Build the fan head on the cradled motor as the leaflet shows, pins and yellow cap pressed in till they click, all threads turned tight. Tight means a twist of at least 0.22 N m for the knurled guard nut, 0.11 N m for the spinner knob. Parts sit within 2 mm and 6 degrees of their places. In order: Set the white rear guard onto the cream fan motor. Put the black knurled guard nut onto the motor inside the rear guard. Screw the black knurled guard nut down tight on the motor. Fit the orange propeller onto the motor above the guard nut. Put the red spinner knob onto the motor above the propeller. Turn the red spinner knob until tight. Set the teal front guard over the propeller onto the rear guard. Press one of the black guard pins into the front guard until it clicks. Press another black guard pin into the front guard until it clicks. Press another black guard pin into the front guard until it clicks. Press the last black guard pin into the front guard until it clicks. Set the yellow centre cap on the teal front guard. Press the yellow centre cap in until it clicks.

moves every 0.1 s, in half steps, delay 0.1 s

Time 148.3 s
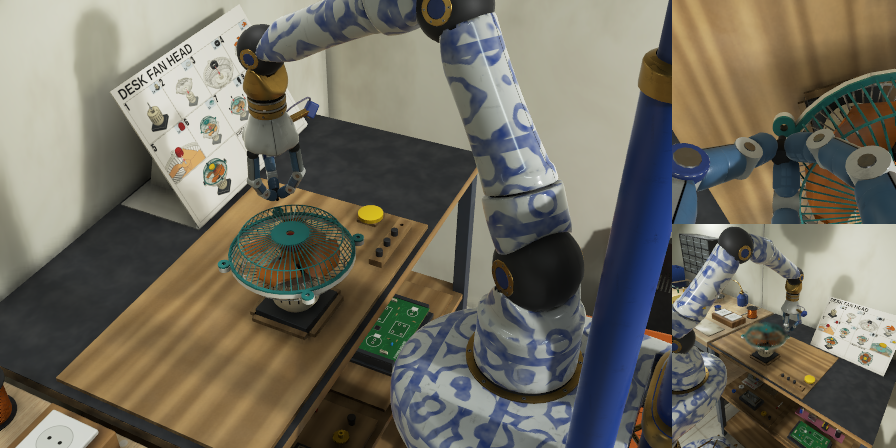C538 R468694526501600500523500403006t500486645i510503645m493506646e531601486

hold
Ri472489480m522484482
R501504497500498500500t500519489m520484483
R500508496i470491479m519483483
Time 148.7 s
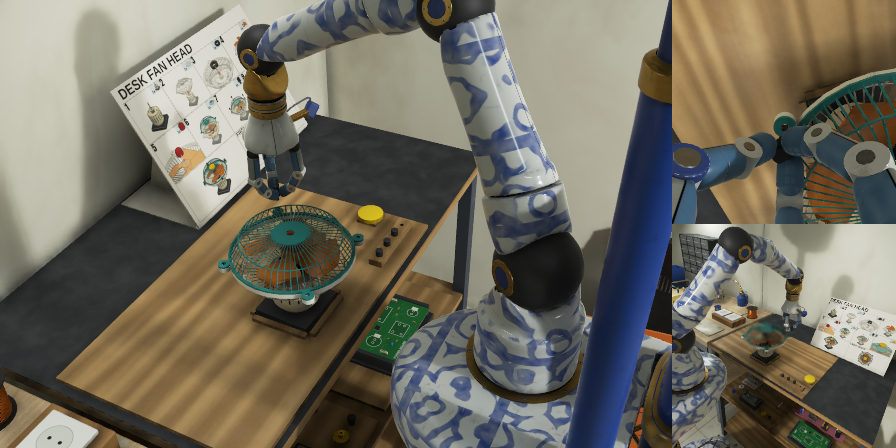C538 R468694526500600500523500403007t500486645i512500646m496507645e531601486

R501510497
R502512499
R502512499t501519489i470491479m519482483
R499510498
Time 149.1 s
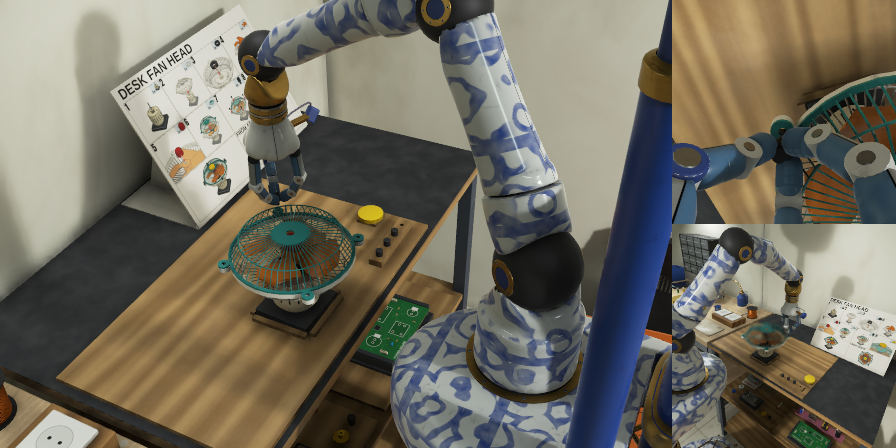C538 R468697526500600500524500403007t500486645i512501646m495507645e531602486

R500508500t501519489i469492479m518481483
R500508500t501519489
R500508500t501519489i470492479m519481482
R500506500t502519489
